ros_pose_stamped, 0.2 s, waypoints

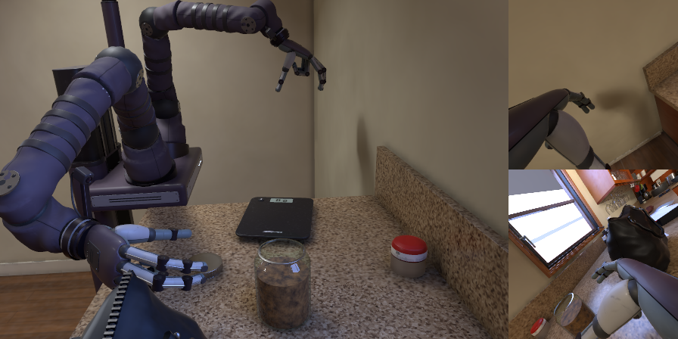R 298 -817 1044, 93 25 -27, 27 -96 5, 114, tips 15 -23 138, 24 108 141, 6 107 141, -9 32 70, -22 31 63. L 556 -99 1189, 0 0 -100, -100 0 0, 114, tips 15 25 137, 24 -109 141, 6 -109 141, -9 -32 70, -22 -32 63. Camera 404 -1314 1334, 0 95 -32, 100 -1 -6
right_pose: {position: {x: 0.2981, y: -0.8167, z: 1.0440}, orientation: {x: -0.787, y: -0.126, z: -0.601, w: 0.063}}
right_gripper: {position: 0.1142}
right_thumb: {thumb_x: 0.0150, thumb_y: -0.0232, thumb_z: 0.1379}
right_index: {index_x: 0.0240, index_y: 0.1078, index_z: 0.1409}
right_middle: {middle_x: 0.0061, middle_y: 0.1073, middle_z: 0.1405}
right_ring: {ring_x: -0.0089, ring_y: 0.0320, ring_z: 0.0703}
right_little: {little_x: -0.0222, little_y: 0.0314, little_z: 0.0625}
left_pose: {position: {x: 0.5560, y: -0.0986, z: 1.1892}, orientation: {x: -0.707, y: 0.707, z: 0.001, w: 0.000}}
left_gripper: {position: 0.1142}
left_thumb: {thumb_x: 0.0151, thumb_y: 0.0247, thumb_z: 0.1373}
left_index: {index_x: 0.0238, index_y: -0.1091, index_z: 0.1407}
left_middle: {middle_x: 0.0060, middle_y: -0.1093, middle_z: 0.1405}
left_ring: {ring_x: -0.0091, ring_y: -0.0319, ring_z: 0.0700}
left_little: {little_x: -0.0222, little_y: -0.0316, little_z: 0.0628}

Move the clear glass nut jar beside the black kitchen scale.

right_pose: {position: {x: 0.3200, y: -0.8242, z: 1.0129}, orientation: {x: -0.775, y: -0.090, z: -0.622, w: 0.067}}
right_thumb: {thumb_x: 0.0152, thumb_y: -0.0227, thumb_z: 0.1375}
right_index: {index_x: 0.0242, index_y: 0.1073, index_z: 0.1407}
right_middle: {middle_x: 0.0061, middle_y: 0.1075, middle_z: 0.1405}
right_ring: {ring_x: -0.0090, ring_y: 0.0320, ring_z: 0.0696}
right_little: {little_x: -0.0222, little_y: 0.0316, little_z: 0.0620}
left_pose: {position: {x: 0.5562, y: -0.0984, z: 1.1891}, orientation: {x: -0.707, y: 0.708, z: 0.000, w: 0.000}}
left_thumb: {thumb_x: 0.0150, thumb_y: 0.0244, thumb_z: 0.1374}
left_index: {index_x: 0.0231, index_y: -0.1092, index_z: 0.1406}
left_ring: {ring_x: -0.0090, ring_y: -0.0319, ring_z: 0.0699}
left_little: {little_x: -0.0222, little_y: -0.0316, little_z: 0.0627}
